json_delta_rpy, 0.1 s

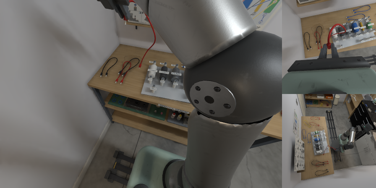R 431 381 1271, 59 -6 -81, -10 -99 0, 14. Base. Camera 2 173 1422, 56 19 -80, 32 -95 0

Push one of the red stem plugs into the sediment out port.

{"arm": {"grip": 0.00}}
